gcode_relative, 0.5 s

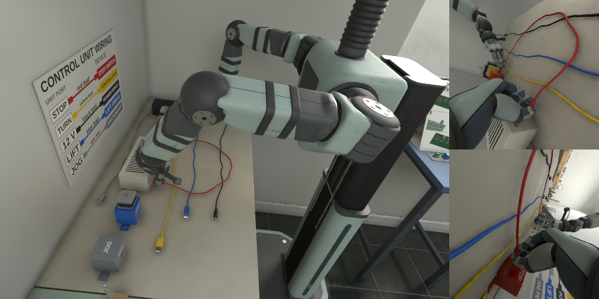R 494 -213 32, 80 11 -58, -14 99 0, 3, tips 13 29 105, 21 45 106, 5 44 105, -8 34 55. L 507 41 31, 16 1 -99, 14 99 3, 5, tips 13 -30 104, 20 -47 105, 3 -48 105, -9 -37 47. Base. Camera 339 646 660, -3 -79 -61, -99 -5 11

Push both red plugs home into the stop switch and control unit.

T1 G91 G1 X0.3 Y-0.4 Z-0.4 A0.0 B0.0 C0.0 S0.0
T1 M100 (thumb) 0.8 7.7 -1.6
T1 M100 (index) -0.7 -1.7 -0.5
T1 M100 (middle) -0.8 -3.0 -1.5
T2 G91 G1 X4.6 Y1.7 Z1.6 A0.0 B0.0 C0.0 S0.0
